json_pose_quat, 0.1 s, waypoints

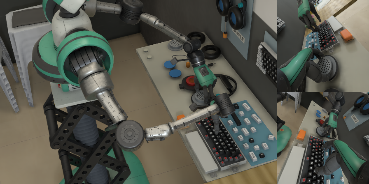R 446 -367 86, 1 0 -100, 34 94 0, 71, tips 15 4 124, 24 90 125, 6 90 125, -10 40 66, -21 39 59. L 484 -157 33, 0 0 -100, -18 98 0, 59, tips 15 -8 124, 24 -81 125, 6 -82 125, -10 -43 56, -22 -42 51. Base. Camera -58 -1369 1249, 16 73 -66, 95 -29 -9
{"right": {"position": [0.446, -0.367, 0.086], "rotation": [0.004, 0.175, 0.985, 0.001], "gripper": 0.071, "thumb": [0.015, 0.004, 0.124], "index": [0.024, 0.090, 0.125], "middle": [0.006, 0.090, 0.125], "ring": [-0.010, 0.040, 0.066], "little": [-0.021, 0.039, 0.059]}, "left": {"position": [0.484, -0.157, 0.033], "rotation": [0.000, -0.093, 0.996, -0.002], "gripper": 0.059, "thumb": [0.015, -0.008, 0.124], "index": [0.024, -0.081, 0.125], "middle": [0.006, -0.082, 0.125], "ring": [-0.010, -0.043, 0.056], "little": [-0.022, -0.042, 0.051]}, "base": [0.000, 0.000, 0.000]}

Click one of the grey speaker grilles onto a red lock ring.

{"right": {"position": [0.446, -0.367, 0.087], "rotation": [0.003, 0.178, 0.984, 0.000], "gripper": 0.072, "thumb": [0.015, 0.003, 0.124], "little": [-0.021, 0.040, 0.059]}, "left": {"position": [0.484, -0.156, 0.033], "rotation": [-0.002, -0.092, 0.996, 0.003], "gripper": 0.066, "thumb": [0.015, -0.004, 0.124], "index": [0.024, -0.086, 0.125], "middle": [0.006, -0.086, 0.125], "little": [-0.021, -0.042, 0.051]}, "base": [0.000, -0.001, 0.000]}
